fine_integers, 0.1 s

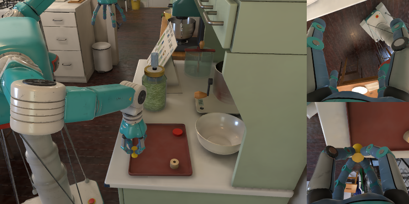R 319 -448 949, 0 0 -100, 30 -96 0, 15, tips 0 -16 122, 15 0 122, 0 13 122, -13 0 122. L 420 91 1231, 0 0 -100, 0 -100 0, 126, tips 0 73 123, 73 0 123, 0 -73 123, -73 0 123. Base. Camera 116 -1025 1530, 36 76 -54, 91 -43 0
31878,-44769,94932,31061,4687,11,1541,0,-1562,12174,1533,0,12185,0,1318,12168,-1336,0,12164,41954,9057,123111,-31410,-12,30,12610,0,7272,12312,7279,0,12309,0,-7278,12309,-7280,0,12308,0,0,0

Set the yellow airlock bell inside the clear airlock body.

33966,-41795,98207,30974,5228,-136,51,0,-699,11760,149,0,11511,0,1,11462,16,0,11457,41983,9066,123094,-31413,-11,23,12610,0,7273,12312,7279,0,12308,0,-7278,12309,-7281,0,12308,-27,-1,-1
